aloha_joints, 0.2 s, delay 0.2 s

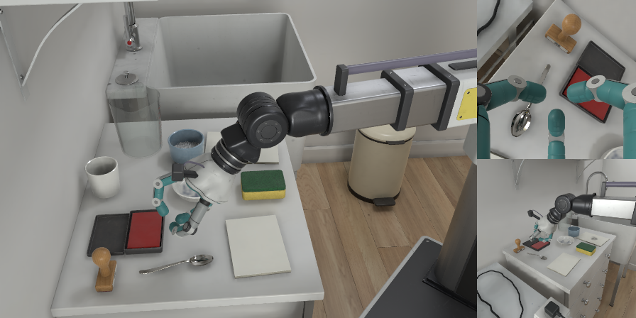R joints 34 56 104 0 -48 93, 684 -428 107, 56 -37 -74, -59 -81 -4, 25, tips 0 -20 132, 18 10 133, -18 10 133. Torso joints 610. Camera 1058 67 699, -60 -53 -60, -66 75 -1
[0.594, 0.056, 0.104, 0.003, -0.836, 1.619, 0.17, 0.000, -0.020, 0.132, 0.018, 0.010, 0.133, -0.018, 0.010, 0.133, 0.610]

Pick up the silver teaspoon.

[0.593, 0.068, 0.116, 0.005, -0.939, 1.620, 0.17, 0.000, -0.020, 0.132, 0.018, 0.010, 0.133, -0.018, 0.010, 0.133, 0.611]
